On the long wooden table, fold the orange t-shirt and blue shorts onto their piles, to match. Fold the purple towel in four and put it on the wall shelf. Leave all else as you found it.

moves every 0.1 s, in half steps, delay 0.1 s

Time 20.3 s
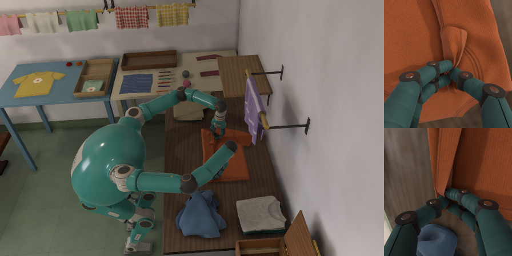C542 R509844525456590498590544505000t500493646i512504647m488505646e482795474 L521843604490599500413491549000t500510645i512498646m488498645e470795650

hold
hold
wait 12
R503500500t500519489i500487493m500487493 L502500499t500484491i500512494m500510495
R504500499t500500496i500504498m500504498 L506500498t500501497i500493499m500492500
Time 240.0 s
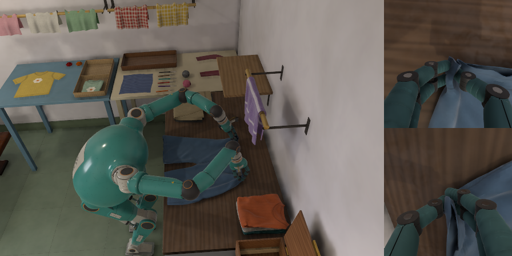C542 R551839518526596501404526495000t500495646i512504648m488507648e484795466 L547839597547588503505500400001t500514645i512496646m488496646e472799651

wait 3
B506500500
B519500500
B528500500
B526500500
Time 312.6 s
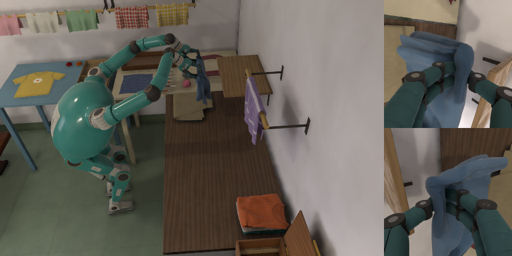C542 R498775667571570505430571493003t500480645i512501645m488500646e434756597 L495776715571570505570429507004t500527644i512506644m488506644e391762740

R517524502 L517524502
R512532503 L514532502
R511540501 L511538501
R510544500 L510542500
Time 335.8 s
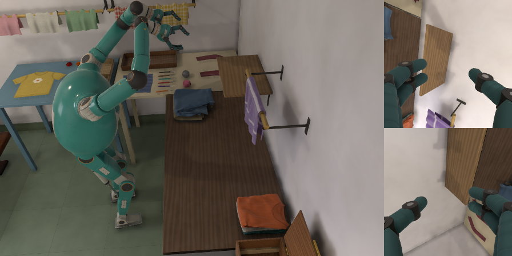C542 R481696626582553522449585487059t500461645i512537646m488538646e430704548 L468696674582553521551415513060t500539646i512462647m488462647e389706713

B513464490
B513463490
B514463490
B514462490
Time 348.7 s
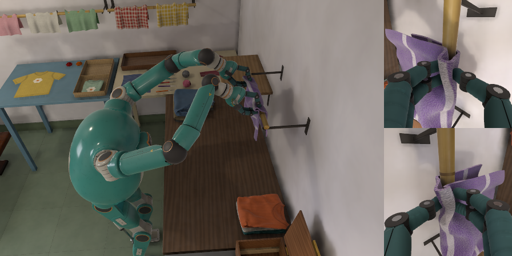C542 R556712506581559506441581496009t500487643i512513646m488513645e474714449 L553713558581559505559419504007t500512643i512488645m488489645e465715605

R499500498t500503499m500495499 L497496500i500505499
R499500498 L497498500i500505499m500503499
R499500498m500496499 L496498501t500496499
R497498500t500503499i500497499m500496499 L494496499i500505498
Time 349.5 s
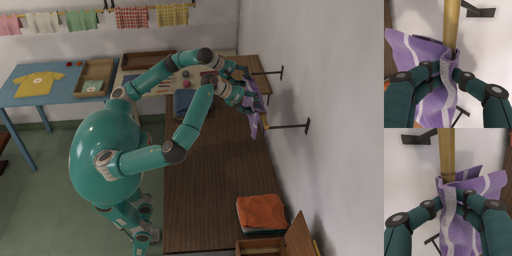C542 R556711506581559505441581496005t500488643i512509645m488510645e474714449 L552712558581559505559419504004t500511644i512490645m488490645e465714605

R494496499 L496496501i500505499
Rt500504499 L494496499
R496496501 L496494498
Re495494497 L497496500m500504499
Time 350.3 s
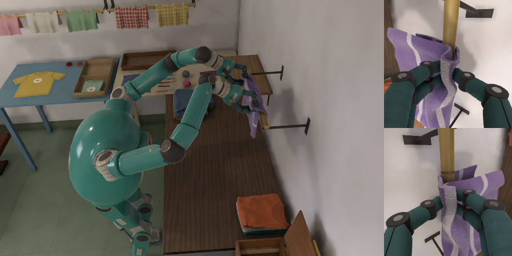C542 R554710506581559505441581496004t500488643i512509645m488509645e473712448 L550710558581559505559419504004t500511644i512490646m488490645e464714606

L497498500
hold
Rt500505499i500496499m500495498 L500498500
hold
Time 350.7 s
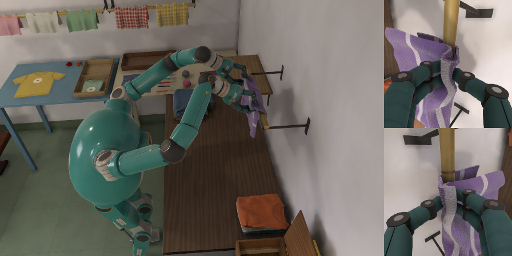C542 R553710506581559505441581496004t500488644i512509645m488509646e473712448 L550710558581559505559419504004t500511644i512490646m488490645e464713606

hold
Rt500505498i500494498
Rm500494498
hold
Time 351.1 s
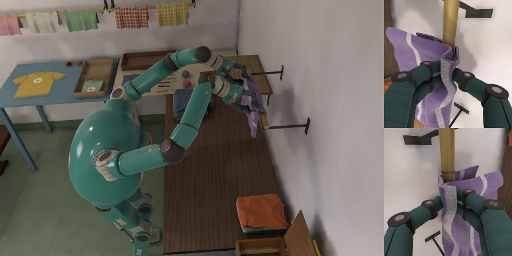C542 R553710506581559505441581496004t500488644i512509646m488509646e473712448 L550710558581559505559419504004t500511644i512490646m488490645e464713606

hold
hold
hold
hold
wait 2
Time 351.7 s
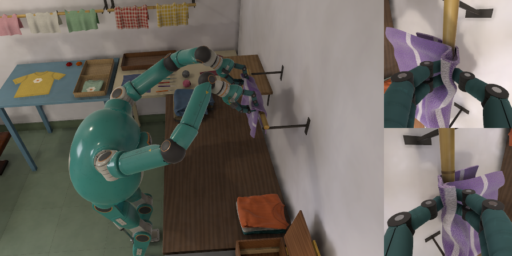C542 R553710506581559505441581496004t500488644i512509646m488509646e473712448 L550710558581559505559419504004t500511644i512490646m488490645e464713606

Rt500506498
Rt500507497i500493497m500493497 Lt500493498i500506498m500505499
R497498500t500511495i500490496m500490496 L497498500t500489496i500509496m500508497
R497496500t500512495 L497496500t500489495m500509496
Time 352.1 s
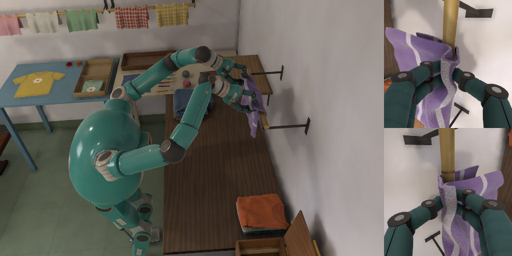C542 R553710506581559505441581496003t500489644i512508646m488509646e473712448 L550710558581559505559419504003t500511644i512491646m488490646e464713606

R494492499i500490496m500490496 L494492499t500489495i500510496
R492488499m500490496 L490488500t500489495
R488482497 L487484500
R485480497 L486480501
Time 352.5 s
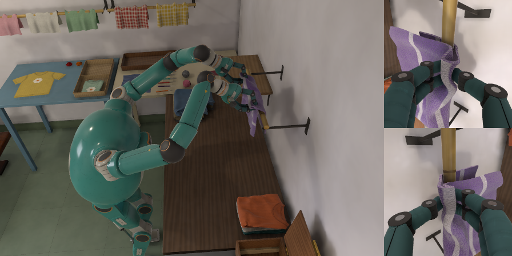C542 R552707505581559505441581496002t500489644i512508646m488509646e472711448 L548707558581559505559419504003t500510644i512491646m488491645e463712606

R482476496 L483476501
R480474498 L480472500
R479472496 L478472502
R479472496 L478472502
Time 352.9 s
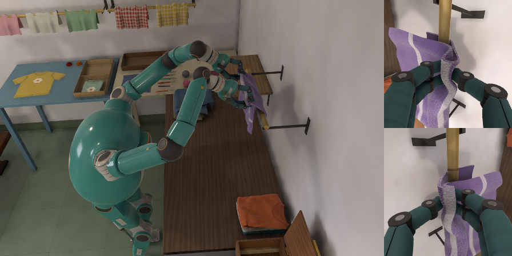C542 R547702505581559506441581496002t500489644i512508646m488509646e470708448 L544702558581559505559419504003t500510644i512491646m488491645e462709605

R479470499 L479470499
R479470499 L479470499
R479468499 L479468499
R479466496499502498500 L479466499
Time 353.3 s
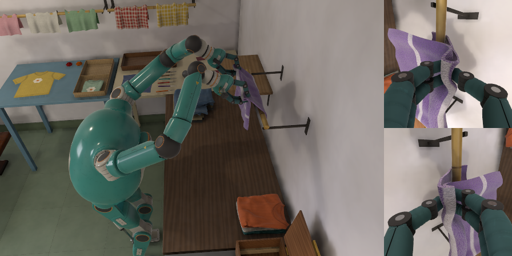C542 R543696504581559506441581496002t500489644i512508646m488509646e469706448 L540696558581559505559419504003t500510644i512491646m488491645e460706605

R479464499 L479466499
R479466499i500490496 L479464499500500497500
R479466499 L477468500
R478470497502500499500 L476472498
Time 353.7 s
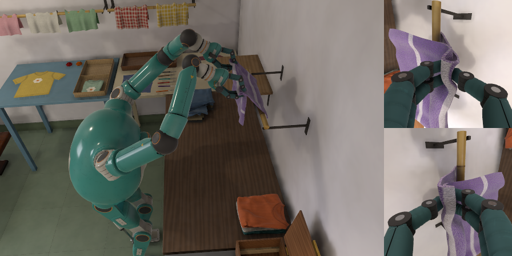C542 R538688504581558505442581496002t500489644i512508646m488509646e466701450 L535688558581558505558418504003t500510644i512491646m488491645e457702603

R476476498500500497500 L476478498
R476484498 L476482498
R475492497500500500500 L474490500
R472496497 L473496498
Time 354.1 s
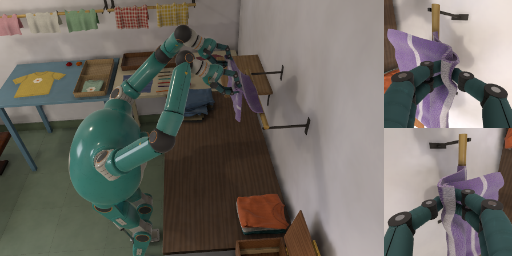C542 R533684503582557505443582496002t500489644i512508646m488509646e464699449 L529684558581558505558418504003t500510644i512491646m488491645e455699603

R470498498500500503500e489492489 L470498498500500503500
R469500499e489492489 L469500496
R468502497500500503500e491494489 L466500499500500503500
R468502497501500504500 L467502500
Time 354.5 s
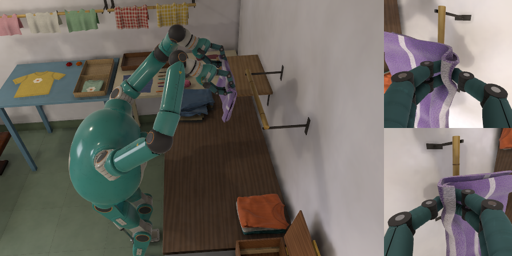C542 R526684503581559505442581496002t500489644i512508646m488509646e462698447 L522684557581559505559419504003t500510644i512491646m488491645e453699605

R466504499 L466504499501500504500e486490511
R466504499500500503500 L465506497e478484514
R466504496500500503500 L468504497e474480515
R470504498500500503500 L470504498500500503500e474480513
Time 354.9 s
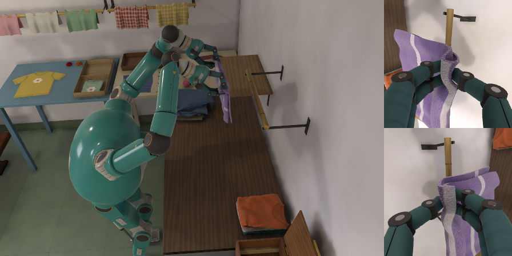C542 R519685503580560505440580497002t500489644i512508646m488509646e460698444 L515685557580560505560420504003t500510644i512491646m488491645e449696609

R476506498500500503500 L476506498e482486509
R482506499e487492490 L482506499500500503500e492496506
R489506499e484488490 L487504500
R493502498500500503500e488490494 L493502501
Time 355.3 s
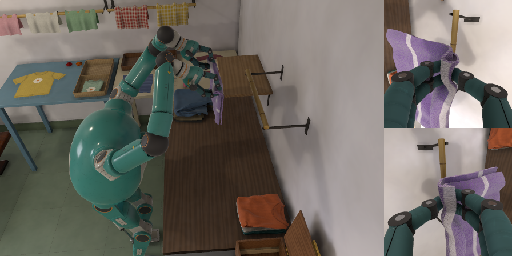C542 R515687502579561505439579496002t500489644i512508646m488509646e458696442 L511687556579562505562421504003t500510644i512491646m488491645e447694610

hold
L500502500
hold
hold
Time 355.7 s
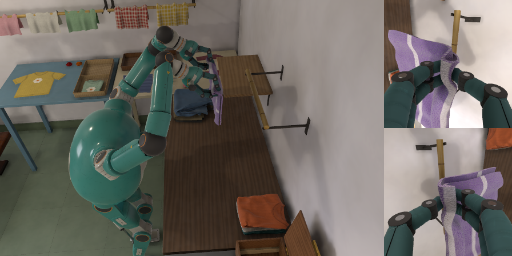C542 R514686502578562505438578496002t500489644i512508646m488509646e457695442 L511686556579562505562421504003t500510644i512491646m488491645e447694611

hold
hold
hold
hold
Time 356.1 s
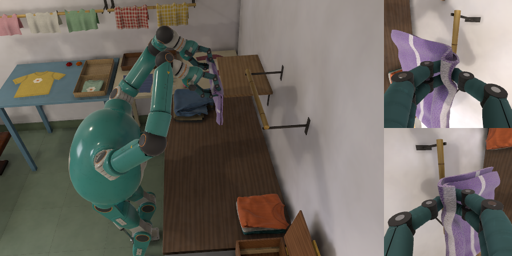C542 R514686502578562505438578496002t500489644i512508646m488509646e457695442 L510686556579562505562421504003t500510644i512491646m488491645e447694610

hold
hold
hold
B494499508
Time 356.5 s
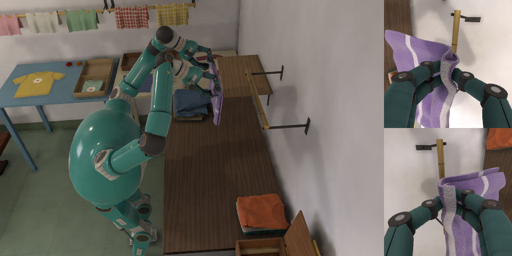C542 R514686502578562505438578496002t500489644i512508646m488509646e457695442 L511686556579562505562421504003t500510644i512491646m488491645e447694610

B484497522
B473493538
R486494498500500497500 B463490551
B456488562
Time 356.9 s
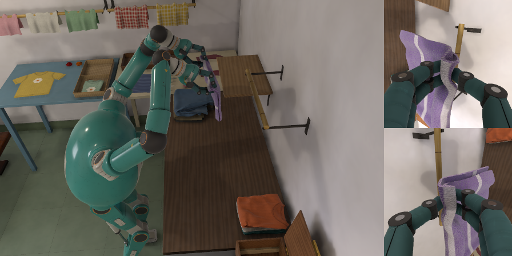C542 R506686512577562513439579490002t500489644i512508646m488509646e455695446 L497686566578562513561421510003t500510644i512491646m488491645e427694613

B452487568
B452487569
B455487564
B460489557
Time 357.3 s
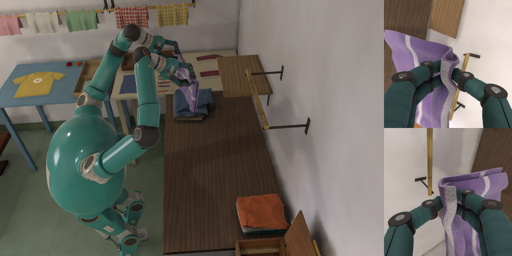C542 R485686528573562528443579478002t500489644i512508646m488509646e450695453 L466686579574562528557421522003t500510644i512491646m488491645e389694611

B469492544
Rm500489496 B480495529
B492498513
Rt500512495 Lm500509497
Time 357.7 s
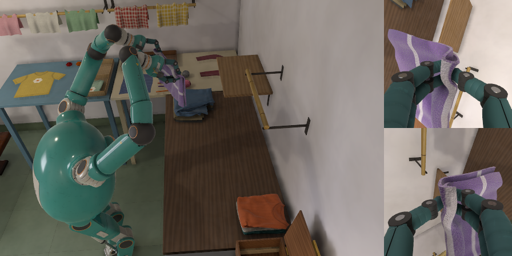C542 R475686533571561535445579473002t500489644i512508646m488508646e447695456 L450686582571561535555421528002t500510644i512491646m488491645e371694607

Rm500489495
Ri500489496
hold
hold
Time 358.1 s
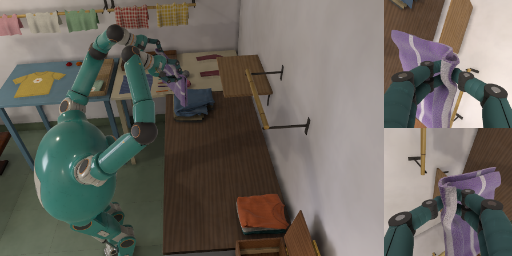C542 R476686534571562535445579473002t500489644i512508646m488508646e447695456 L452686582570562535555421528002t500510644i512491646m488491646e372694607

Rt500513494i500489495
hold
hold
hold
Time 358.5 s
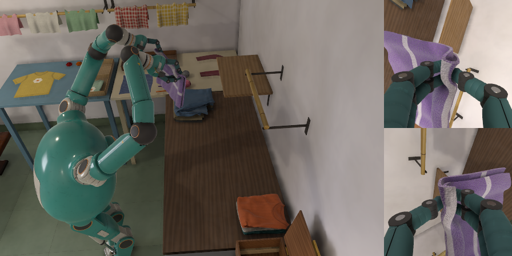C542 R476686534570562535445579473002t500489644i512508646m488508646e447696456 L452687583570562535555421528002t500511644i512491646m488491646e372694607

hold
R500500500 L500500500
R504508502 L504508502
R508522504498500501500e520528515 L508522504498500501500e516522508
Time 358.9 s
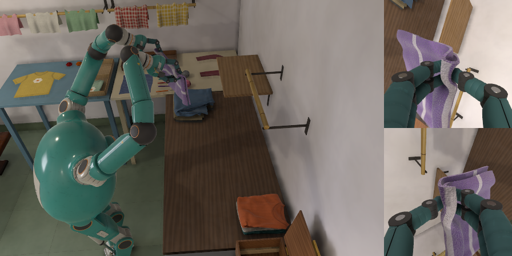C542 R476687534570561535445579473002t500489644i512508646m488508646e448696456 L452687582570562535555421528002t500511644i512491646m488491646e372694608

R509536505498500504500e535550529 L511536507498500504500e530542512
R512550506e540564532 L511548507e537556514
R504544502e533562525 L503544500i500510496e528554513
R497552500e531566524 L497554500e528560513
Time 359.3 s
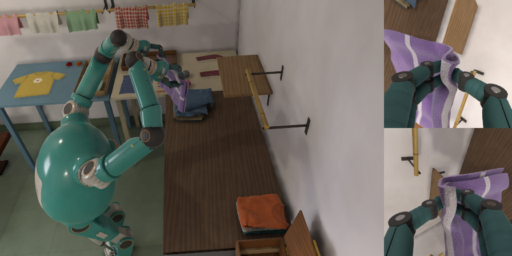C542 R479698535569564535443577472002t500489644i512508646m488508646e456709462 L454698584569564534557423528002t500510644i512491646m488491646e379705611

R493542498e523558520 L495544497e525554509
R495534497e514546515 L496536498e520546502
R498534497e507538505 L497532500e516542500
R499538498e504536502 L496536498e516546500
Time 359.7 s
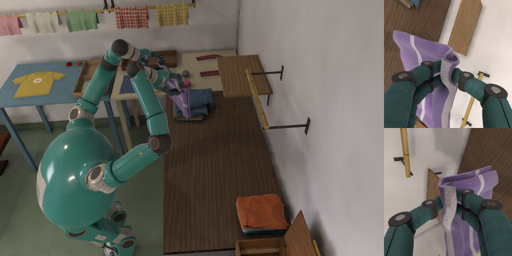C542 R478707535569563535443578472002t500489644i512508646m488508646e459720465 L454707584569563535557423528002t500511644i512491646m488491646e383716612

R496536498e503536500 L498536497t500488495e516546500
R496536498e502534499 L498538497e514544502
R497536500e502534496 L497536500e510542503
R497534500502500499500e502534499 L497534500502500499500m500510496e507540502
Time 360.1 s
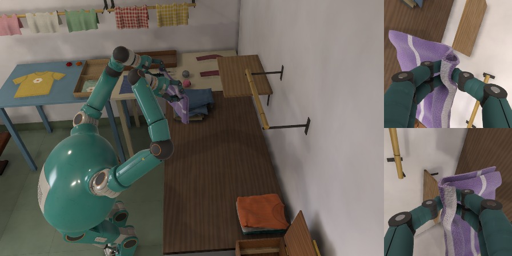C542 R477714535569563535444578472002t500489644i512508646m488508646e460725465 L453714583569563535557422528002t500510644i512491646m488491646e386724612

R497536500e502536499 L497536500e504538502
R498538497e503536498 L496538498e500536503
R498538497e503536498 L496538498e500536503
R498534497e502534499 L496534498e500534503
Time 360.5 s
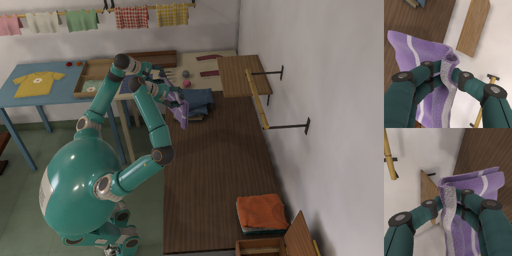C542 R477722534570562535444578473002t500489644i512508646m488508646e460733464 L452722583570562535556422528002t500510644i512491646m488491646e386732613

R496526498500500497500e498530501 L497528500500500500500e499530498
R497516500e497520502 L497516500e499520496
R497504500 L499504498500500497500
hold
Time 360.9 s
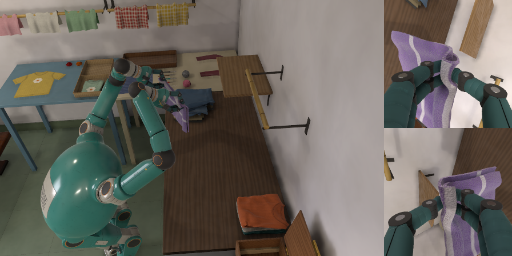C542 R476726534571561535445579473002t500489644i512508646m488508646e460739464 L452726582570562535555421527002t500510644i512491646m488491646e386738613

hold
hold
hold
hold
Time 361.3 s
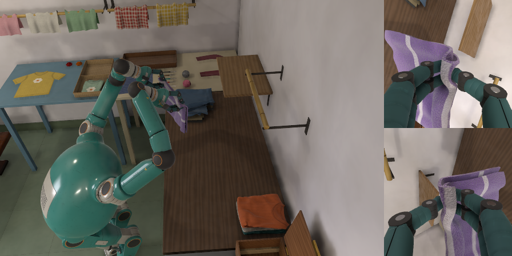C542 R476726534571561535445579473002t500489644i512508646m488508646e460739464 L452726582571561535555421527002t500510644i512491646m488491646e386738613

hold
hold
hold
hold
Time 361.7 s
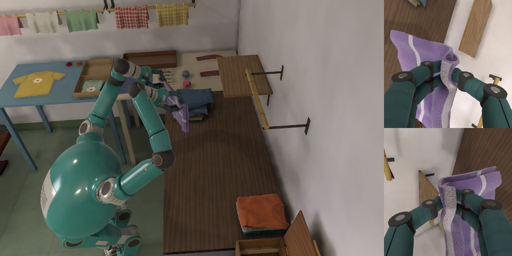C542 R476726534571561535445579473002t500489644i512508646m488508646e460739464 L452726582571561535555421527002t500510644i512491646m488491646e386738613

hold
hold
hold
hold
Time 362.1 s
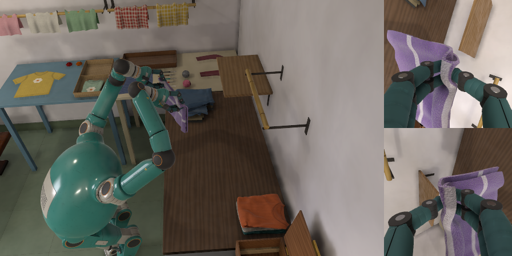C542 R476726534570561535445579473002t500489644i512508646m488508646e460739464 L452726582571561535555421527002t500510644i512491646m488491646e386738613

hold
R503502500 L501502502
R507506502 L504504502
R514510505 L511510504500498503500
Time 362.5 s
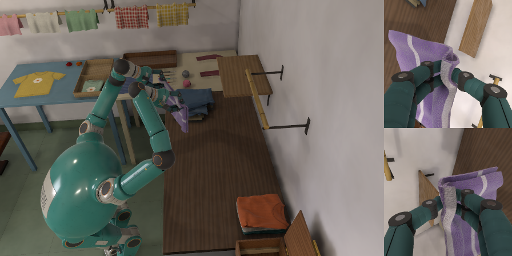C542 R477727534570562535445579473002t500489644i512508646m488508646e461740464 L452727583571561535555421527002t500510644i512491646m488491646e386739613

R518514506498498501500 L516516505
R526520510500496503500 L523520507498498501500
R531526514500496503500 L527524509498496501500
R538532516498496501500 L533532513
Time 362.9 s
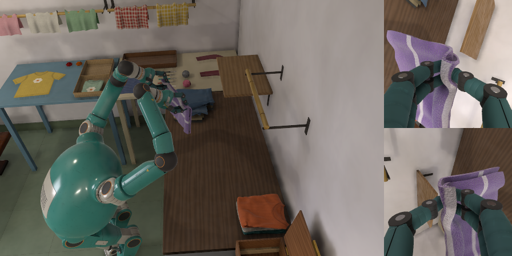C542 R482731536569563536444578471002t500489644i512508646m488508646e463743464 L457731584569563536556422529002t500510644i512491646m488491646e389741614

R542536518498496501500 L537536514500496503500
R545540518498496504500 L538538516498496504500
R548542519498496504500 L540540515497496502500i500511496
R546542520500496503500 L539542518498496501500
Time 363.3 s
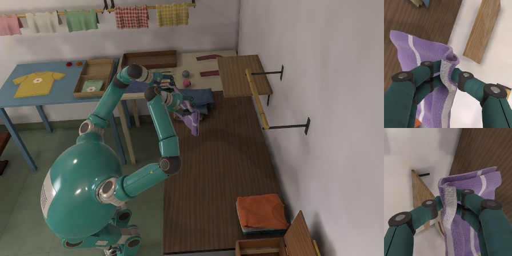C542 R491739540566565537443576468002t500489644i512508646m488508646e467749464 L465739587566565537557424532002t500510644i512491646m488491646e392745615

R544542521500496503500 L538542516498496501500
R544544521498496501500 L538544516500496503500
R543544520498496501500 L538544516498496504500
R543544520497496502500e512520499 L538544516
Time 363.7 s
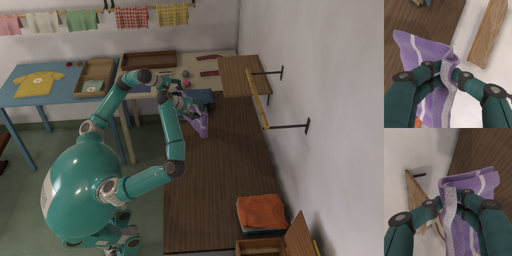C542 R501749545564566539443575466002t500489644i512508646m488508646e471755464 L473749591564567539557426534002t500510644i512491646m488491646e396750616

R542544521498496504500 L536544517498496501500
R539544520500496503500 L535544519498496501500
R539546520498496501500 L536544517497496502500
R540546522498498501500 L535546519
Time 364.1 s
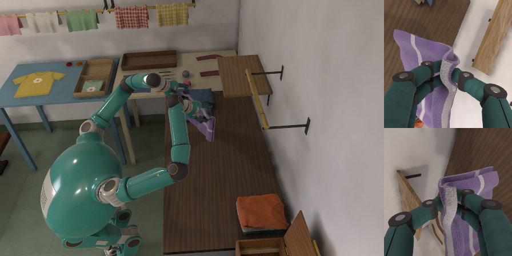C542 R510758549562568539442573464002t500489644i512508646m488508646e474760465 L481759595561568539558427537002t500510644i512491646m488491646e399755617

R537546522500498503500 L534546517498498501500
R536544520500496503500 L532546518500498503500
R536546520498496501500 L534546517498498504500
R537548522497498502500 L534546517
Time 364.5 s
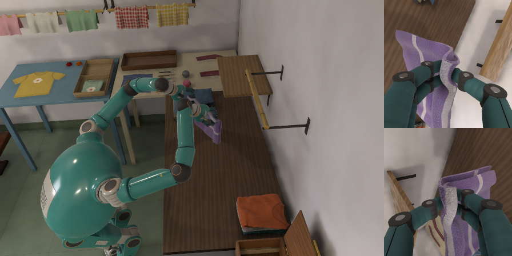C542 R518768554560570540442572462002t500489644i512508646m488508646e476765467 L488769599559570539559429539002t500510644i512491646m488491646e402760618

R534548521 L532546518498498501500
R533546520500498503500 L530546519498496501500
R533548520500496503500 L530548519498496501500
R533548523 L529550518498498501500
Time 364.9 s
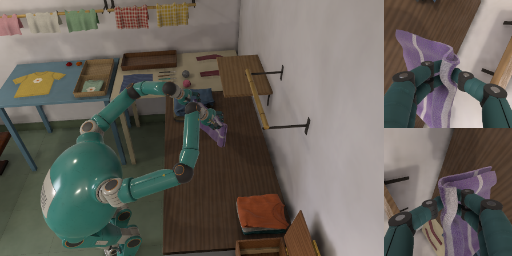C542 R526779558557571540441570460002t500489644i512508646m488508646e478771471 L495779603558571540559430541002t500510644i512491646m488491646e405766618

R533550523498498501500 L529550521497498502500
R530550522 L529548521
R529550521498498501500 L528550519500500503500
R526550520498498501500 L525550519500498503500
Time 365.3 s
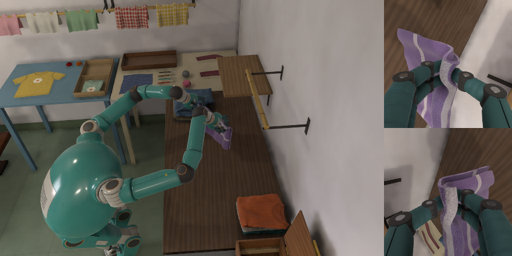C542 R533790563556573540441569458002t500489644i512508646m488508646e479776475 L501790607556573539560432542002t500510644i512491646m488491646e408771618

R526548520498498501500e502514522 L524546517498498501500
R522542518498498501500 L521542517
R517534515 L517536515
R514528512 L513528510498500501500
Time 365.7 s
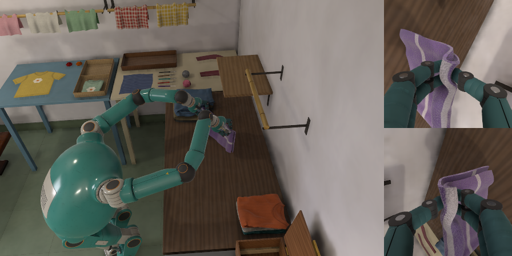C542 R538799567555574540440568457002t500489644i512508646m488508646e479779479 L506799611555574539560432543002t500510644i512491646m488491646e409776618

R512522509498500501500 L509522508
R507514505 L507514505
R502508503 L505510503
R501504502 L501504502500498500500
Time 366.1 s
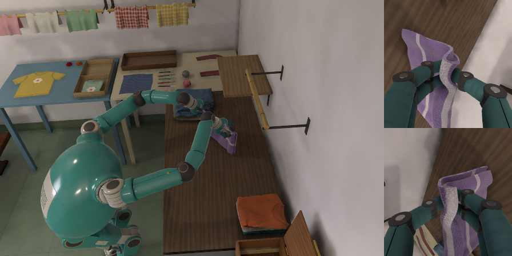C542 R539803568554574539440567456002t500489644i512508646m488508646e479781481 L508803612554574539560433544002t500510644i512491646m488491646e410778618

hold
hold
hold
hold
